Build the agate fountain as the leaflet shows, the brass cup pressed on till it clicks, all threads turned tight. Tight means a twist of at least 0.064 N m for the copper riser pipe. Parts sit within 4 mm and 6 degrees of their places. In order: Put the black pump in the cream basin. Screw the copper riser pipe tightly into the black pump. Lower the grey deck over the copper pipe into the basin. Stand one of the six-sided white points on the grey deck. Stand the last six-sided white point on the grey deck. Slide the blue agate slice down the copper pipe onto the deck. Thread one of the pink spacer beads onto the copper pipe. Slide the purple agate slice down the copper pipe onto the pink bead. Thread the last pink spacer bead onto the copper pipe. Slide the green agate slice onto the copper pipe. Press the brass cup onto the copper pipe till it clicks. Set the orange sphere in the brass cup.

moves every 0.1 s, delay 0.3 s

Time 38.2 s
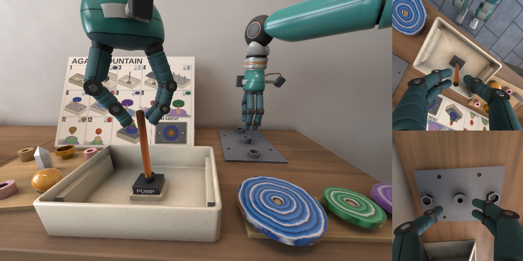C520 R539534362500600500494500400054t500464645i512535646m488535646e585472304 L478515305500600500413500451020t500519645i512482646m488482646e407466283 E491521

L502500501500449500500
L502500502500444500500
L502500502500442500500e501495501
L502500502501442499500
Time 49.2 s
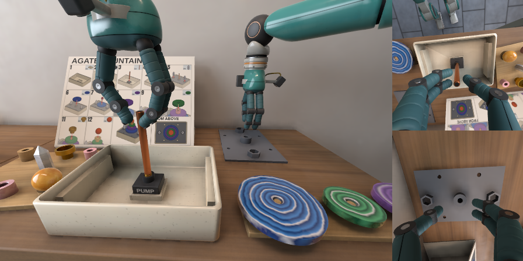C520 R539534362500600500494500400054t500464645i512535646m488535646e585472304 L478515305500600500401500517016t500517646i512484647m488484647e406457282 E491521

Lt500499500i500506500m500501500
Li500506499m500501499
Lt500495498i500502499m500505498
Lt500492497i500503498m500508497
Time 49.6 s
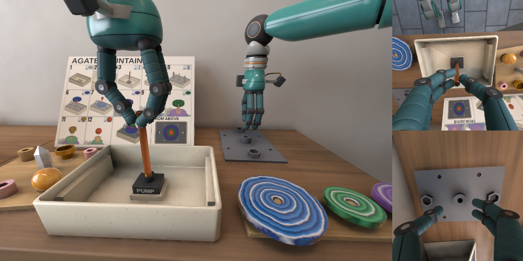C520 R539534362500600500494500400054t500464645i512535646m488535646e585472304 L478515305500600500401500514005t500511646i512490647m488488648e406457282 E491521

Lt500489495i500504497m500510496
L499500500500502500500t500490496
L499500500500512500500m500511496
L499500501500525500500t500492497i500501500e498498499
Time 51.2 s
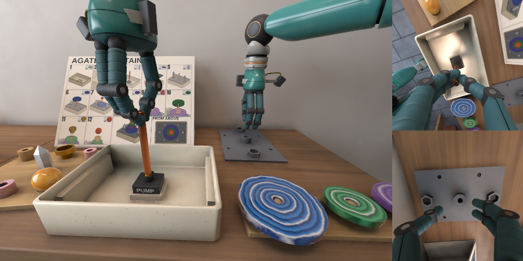C520 R539534362500600500494500400054t500464645i512535646m488535646e586472304 L478515307500600500551500586000t500509645i512497644m488488647e406461282 E491521

L503500499500557500500
L503501499500557500500
L503500499500558500500
L502500498500558500500
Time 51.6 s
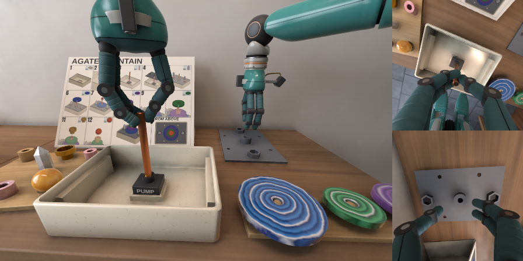C520 R539534362500600500494500400054t500464645i512535646m488535646e585472304 L479515307500600500599500517000t500509646i512497644m488488647e408462283 E491521

L501500497500557500500
L501500497500557500500
L500500497500557500500
L500500497500557501500
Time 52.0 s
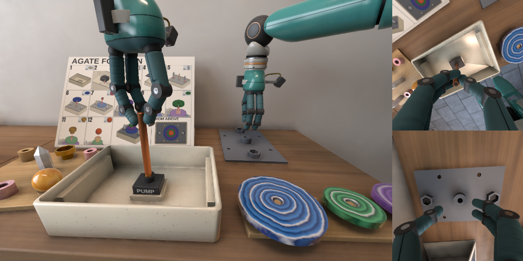C520 R539534362500600500494500400054t500464645i512535646m488535646e585472304 L480515307500600500577500436000t500509646i512497644m488488647e408464283 E491521

L499500497500558501500
L499500498500558500500
L498500498500557500500
L497500498500555501500
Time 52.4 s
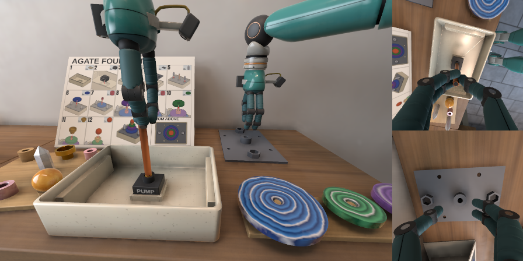C520 R539534362500600500494500400054t500464645i512535646m488535646e585472304 L480515305500600500502500400000t500509646i512497644m488488647e408465283 E491521

L498500499499545501500
L498500500499533500500t500494498m500509497
L499500500500518500500t500498499m500503499
Lt500501500i500499500m500499500e499496500
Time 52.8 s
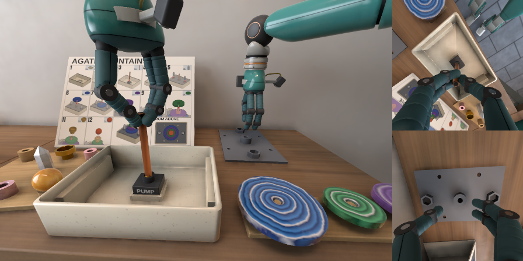C520 R539534362500600500494500400054t500464645i512535646m488535646e585472304 L479515305500600501428500431000t500509645i512497644m488488647e407466283 E491521

Lt500502500i500497500m500498500
Lt500503500i500496500m500497500
Lt500504500i500495501m500496500
Lt500508499i500489501m500493499
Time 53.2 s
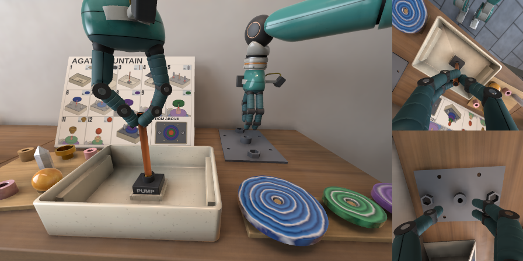C520 R539534362500600500494500400054t500464645i512535646m488535646e586472304 L479515305500600500414500449001t500510646i512497644m488487648e407466283 E491521

Lt500507500i500489502m500496499
Lm500498499
Lt500502500i500495501
Lm500501500
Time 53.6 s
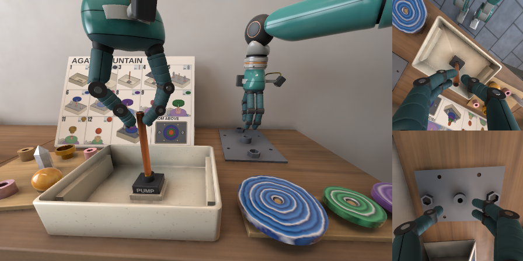C520 R539534362500600500494500400054t500464645i512535646m488535646e586472304 L479515305500600500414500449014t500516645i512489645m488482647e407465283 E491521

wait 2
L501500500500489500500
L501500500500475500500
L502500501500461500500
L502500502500451499500
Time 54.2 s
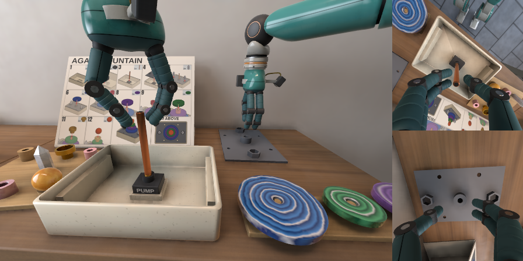C520 R539534362500600500494500400054t500464645i512535646m488535646e586472304 L479515305500600500414500449021t500520645i512482646m488482647e407465283 E491521

L502500502500446499500
L502500502500444500500
L502500502500444500500
L501500503500445499500e501495500
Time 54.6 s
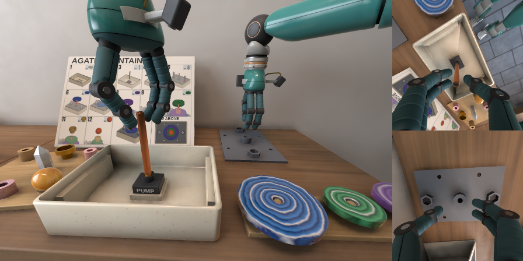C520 R539534362500600500494500400054t500464645i512535646m488535646e586472304 L479515305500600500453500412021t500520645i512482646m488482647e408465283 E491521

L500500503500445499500
L499500503500445500500
L499501502500445500500
L499500502500444500500
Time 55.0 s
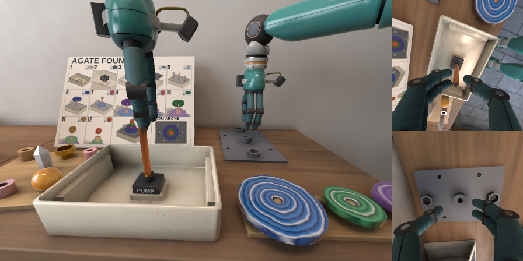C520 R539534362500600500494500400054t500464645i512535646m488535646e586472304 L480515306500600500534500406021t500520645i512482646m488482647e408464284 E491521

L498500502500444500500
L497500502500445500500
L497500501500445500500
L497500500500444500500e497495498
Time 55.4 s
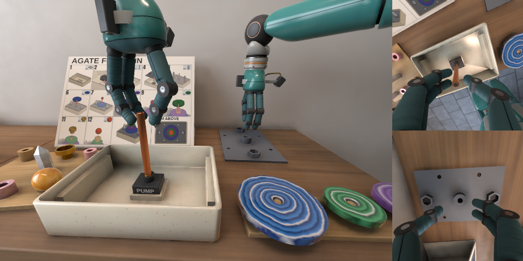C520 R539534362500600500494500400054t500464645i512535646m488535646e585472304 L480515307500600500592500462021t500520645i512482646m488482647e408463283 E491521

L497500500500445500500
L497500500501445500500
L498500499500445500500
L498500498500445499500
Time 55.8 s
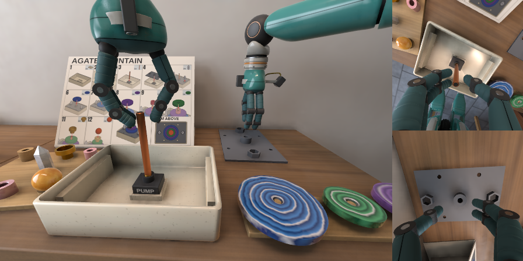C520 R539534362500600500494500400054t500464645i512535646m488535646e586472304 L478515308500600499590500543021t500520645i512482646m488482647e407462283 E491521

L498500498500444500500
L499500497500444500500e498494499
L500500497500445500500
L499500497500446500500
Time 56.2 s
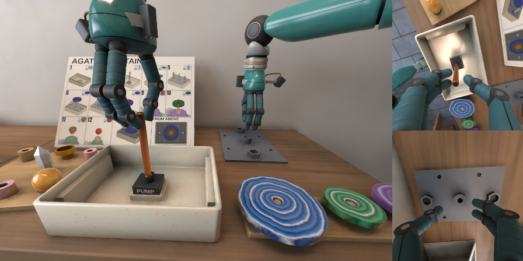C520 R539534362500600500494500400054t500464645i512535646m488535646e585472304 L477516307500600500529500596021t500520645i512482646m488482647e406461282 E491521

L500499498500456500500
L501500498500469500500t500496500i500504500m500504500
L501501499500483500500t500495500m500505500
L500500500t500495500i500504500m500505500
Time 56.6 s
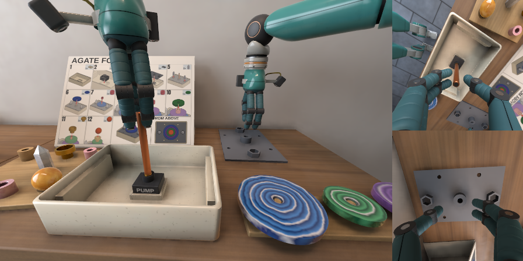C520 R539534362500600500494500400054t500464645i512535646m488535646e586472304 L477515306500600500449500586021t500520645i512482646m488482647e405459282 E491521

Lt500495500i500505500m500505500
Lt500495500m500505500
Lt500495500i500505500m500506500
Lt500497500i500505500m500501499
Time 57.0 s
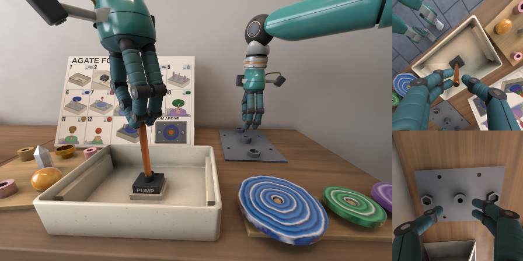C520 R539534362500600500494500400054t500464645i512535646m488535646e586472304 L477515306500600500426500567012t500515645i512486646m488486647e406458282 E491521

Lt500501500i500505500
Li500505500m500501499
Lt500496499i500501500m500504499
Lt500492497i500502498m500507498
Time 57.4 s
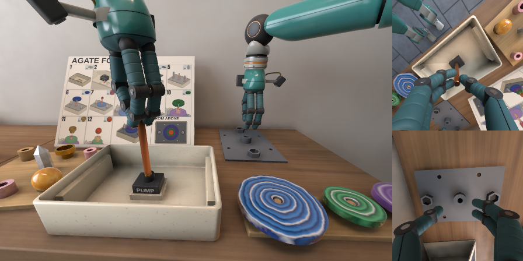C520 R539534362500600500494500400054t500464645i512535646m488535646e586472304 L477515306500600500426500568005t500511646i512491647m488488648e406458282 E491521

Lt500490496i500503497m500509497
L500500500500501500500m500510496
L500500500500511500500i500502499
L500500501500523500500
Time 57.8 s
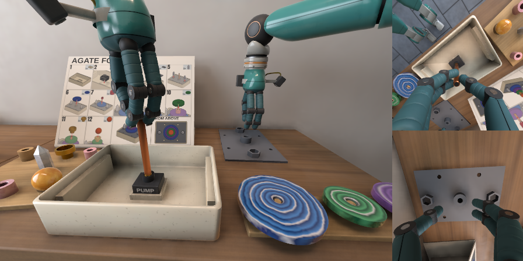C520 R539534362500600500494500400054t500464645i512535646m488535646e586472304 L477515306500600500426500568002t500510646i512494646m488488647e405458282 E491521

L500500502500536500500
L500500503500547500500
L501500503500552500500
L501500502500552500500e502500501
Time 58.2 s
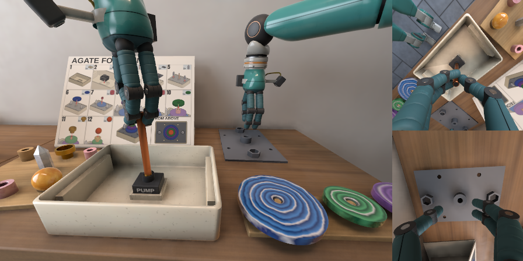C520 R539534362500600500494500400054t500464645i512535646m488535646e586472304 L477515306500600500439500579000t500509645i512497644m488488647e405459282 E491521

L501500502500553501500
L501500502500553501500
L502500502500553500500
L503500501500553500500
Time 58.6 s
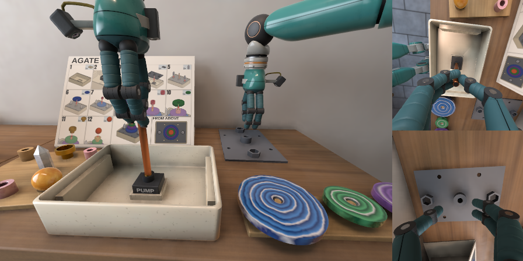C520 R539534362500600500494500400054t500464645i512535646m488535646e586472304 L477515307500600500508500600000t500509645i512497644m488488647e406460282 E491521

L503500500500552500500
L503500500500552500500
L503500500500553500500
L502500499500553500500
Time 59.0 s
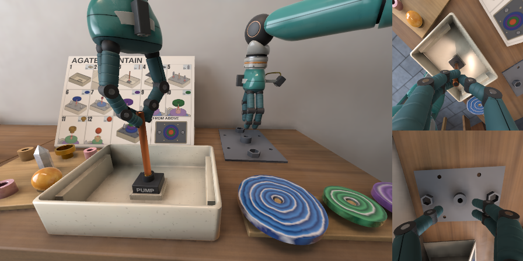C520 R539534362500600500494500400054t500464645i512535646m488535646e586472304 L478515308500600500577500564000t500509645i512497644m488488647e407461283 E491521

L502500498500553500500
L502500498500551500500
L502500498500542500500
L501500499500530500500t500495498m500508497e501498500
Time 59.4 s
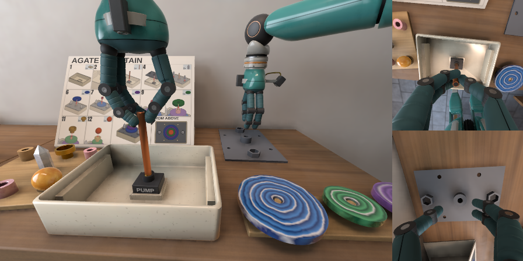C520 R539534362500600500494500400054t500464645i512535646m488535646e586472304 L479515307500600499600500490000t500509645i512497644m488488647e408463283 E491521

L500500499500516500500t500498499m500503499
Lt500501500i500499500m500499500
L500500500500501500500t500502500i500497500m500498500
Lt500503500i500496500m500496500
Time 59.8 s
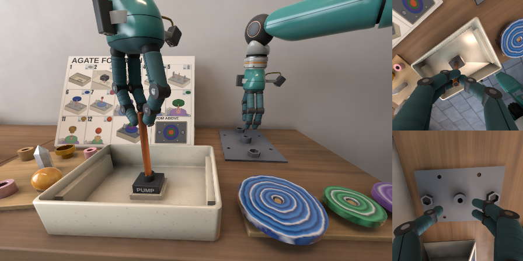C520 R539534362500600500494500400054t500464645i512535646m488535646e586472304 L480515307500600500575500434000t500509645i512497644m488488647e408464284 E491521

Lt500504500i500495500m500496500
Lt500508500i500489502m500493500
Li500489502m500496500
Li500491502m500499500
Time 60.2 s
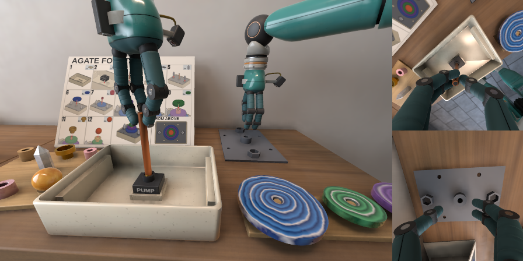C520 R539534362500600500494500400054t500464645i512535646m488535646e586472304 L480515307500600500571500430004t500511645i512495644m488486647e408463284 E491521

hold
Li500497501
hold
hold
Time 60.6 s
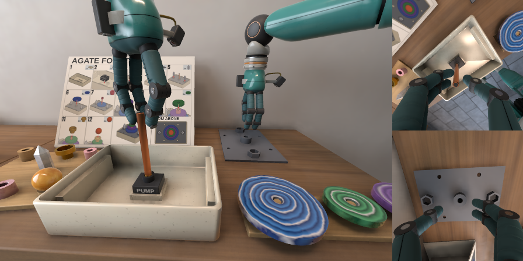C520 R539534362500600500494500400054t500464645i512535646m488535646e586472304 L480515307500600500571500430019t500519645i512484646m488481647e408463284 E491521

L499501500503500497500t500502500i500498500m500498499
L499501499506500494500
L498501498509501492500m500499500
L498501498511501489500
L497501498511501488500
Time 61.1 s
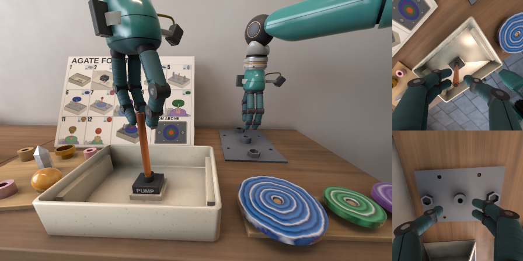C520 R539534362500600500494500400054t500464645i512535646m488535646e585472304 L480516307503600503571500430022t500520645i512481647m488481646e407464283 E491521

L497501498512501488500
L498501498512501488500
L497502497512501488500
L497502498512501488500
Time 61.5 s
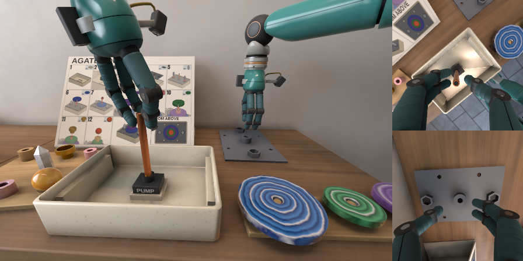C520 R539534362500600500494500400054t500464645i512535646m488535646e586472304 L479516306519597518570500429024t500521645i512480647m488480647e397467277 E491521

L497502498511502488500
L498501498511502488500
L498502498512501488500
L498502498512501487500
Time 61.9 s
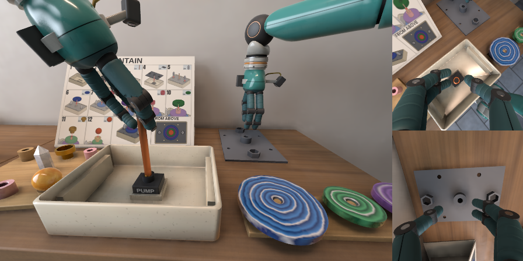C520 R539534362500600500494500400054t500464645i512535646m488535646e586472304 L479516306536587535569500428024t500521645i512480647m488480647e386472268 E491521

L497502498511501488500
L498502498509501490500
L499502498507501493500
hold
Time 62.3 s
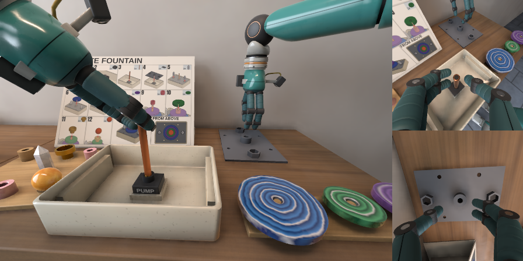C520 R539534362500600500494500400054t500464645i512535646m488535646e586472304 L478517305552571548568500427024t500521645i512480647m488480647e377478257 E491521

L500500500501500499500t500496500i500504500m500505500
Li500505500
Lt500496500m500505500
Lt500496500i500505500m500506500
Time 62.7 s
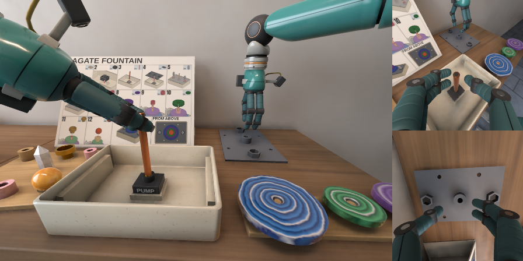C520 R539534362500600500494500400054t500464645i512535646m488535646e586472304 L478517305558562553567500426023t500521645i512480647m488480647e373483250 E491521

Lt500496500i500505500m500505500
Lt500496500i500505500m500506500
Lt500496500i500505500m500506500
Lt500498500i500505500m500501499
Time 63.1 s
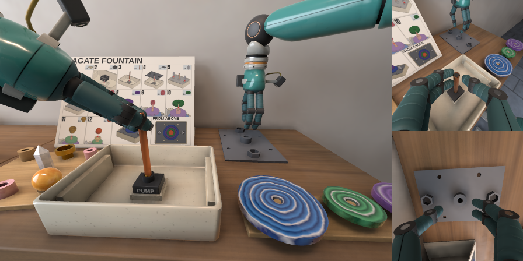C520 R539534362500600500494500400054t500464645i512535646m488535646e586472304 L478517305558562553567500426012t500516645i512486647m488487647e372483250 E491521

Lt500492496i500506497m500507496
Lt500483491i500513493m500514493
L500501500500501500500t500476486i500518490m500519491
L499500500500505500500t500477488m500518492
L499500500500510500500
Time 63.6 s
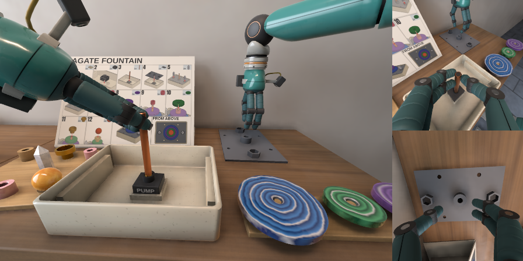C520 R539534362500600500494500400054t500464645i512535646m488535646e586472304 L478517305558562553567500426006t500513645i512490647m488490646e372483250 E491521

L499500501499515500500i500518491
L499501502499520500500
L498501503500522499500
L498501503500522499500
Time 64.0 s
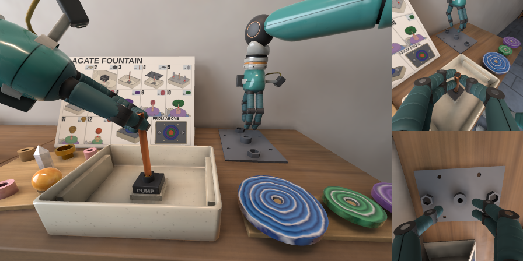C520 R539534362500600500494500400054t500464645i512535646m488535646e586472304 L477517305562562548562500421003t500511644i512490646m488492646e371480248 E491521

L499500503500522500500
L500500502500522500500
L500500502500522500500
L500500502500523499500
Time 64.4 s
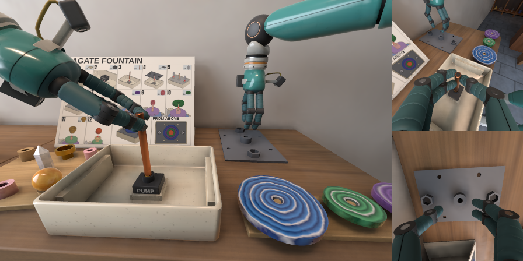C520 R539534362500600500494500400054t500464645i512535646m488535646e586472304 L477517305573562527535500406003t500511645i512491646m488492646e371473249 E491521

L501500502500523499500
L501500502500523500500t500477487m500516493
L501500502500522500500
L501500502500522499500e521505523
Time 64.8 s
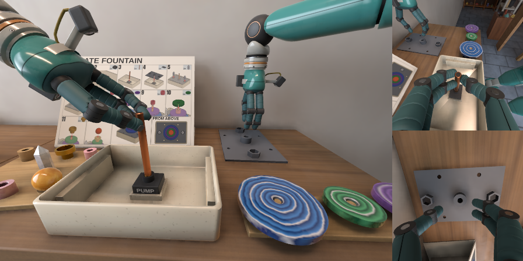C520 R539534362500600500494500400054t500464645i512535646m488535646e586472304 L477517306578562502503499400003t500512645i512491646m488492646e375479254 E491521

L501500502500522500500
L501500502500523500500
L502500502500522500500
L502500502500522500500e533518521
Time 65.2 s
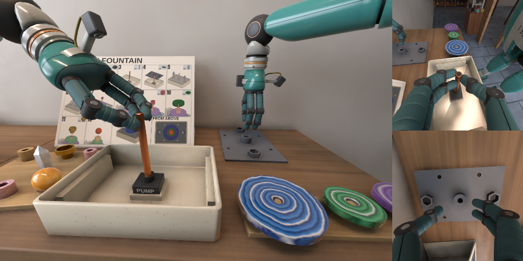C520 R539534362500600500494500400054t500464645i512535646m488535646e586472304 L477517306575561476470500405003t500512645i512491646m488493645e383483264 E491521

L502500501500518500500m500514494e534531515
L501501501499512500500t500482491i500513494m500510496e531532509
L500501500500506501500t500495498i500505498m500503498
L500501500500502501500t500502501i500500499m500499500
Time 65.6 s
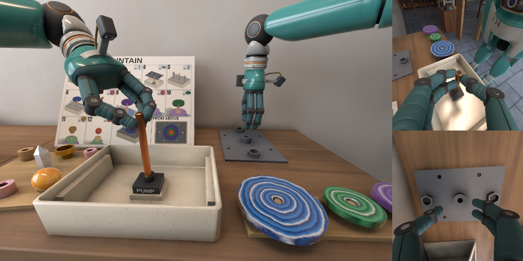C520 R539534362500600500494500400054t500464645i512535646m488535646e586472304 L477517307563561453440500420003t500512645i512491646m488494645e395486274 E491521

Lt500503501i500499500m500497500
Lt500504500i500498499m500496500
Lt500505500i500497500m500495500
Lt500509500i500492500m500490501
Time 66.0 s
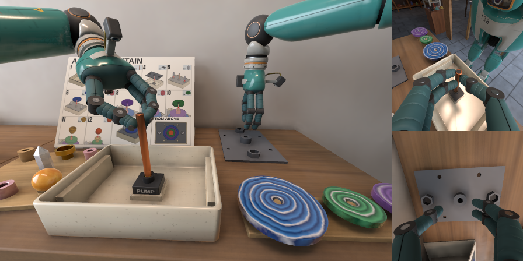C520 R539534362500600500494500400054t500464645i512535646m488535646e585472304 L477517307557561446431500427004t500512645i512489646m488494645e403494276 E491521

Lt500506501m500490501
hold
hold
hold
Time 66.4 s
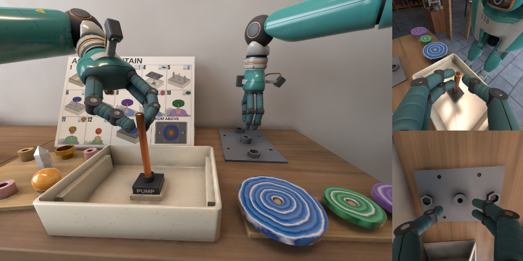C520 R539534362500600500494500400054t500464645i512535646m488535646e585472304 L477517307557561446431499427015t500518645i512485646m488488646e403494276 E491521

hold
R499508499i500499500m500499500
R499517498499500500500t500508499i500494499m500494499
R500521497t500503500i500497500m500497500
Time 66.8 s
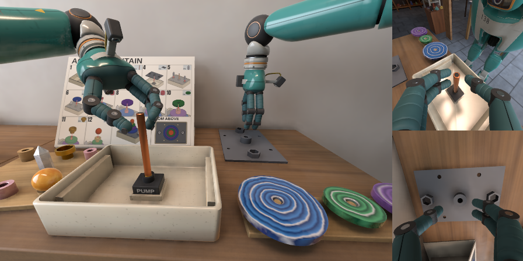C520 R539534362500600500494500400054t500464645i512535646m488535646e585472304 L477517307557561446431499427024t500522646i512480646m488480646e403494276 E491521

R500520498t500507499i500494499m500494499
R500518499t500517496i500486498m500486498
R500515500t500504500i500497500m500497500
R500509500t500494502i500504501m500504501
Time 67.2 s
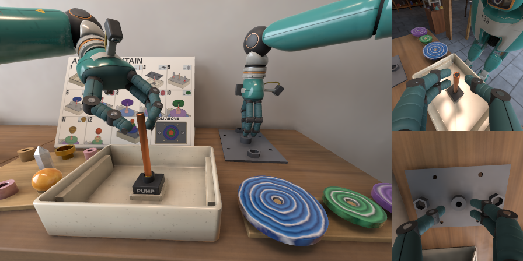C520 R539541361500600499494499400046t500468645i512531646m488531646e585475304 L477517307557561446432499427024t500522646i512480646m488480646e403494276 E491521

Rt500489503m500508502
R500500500m500505501
Rt500504500i500496500m500496500
Rt500512500i500489500m500488500
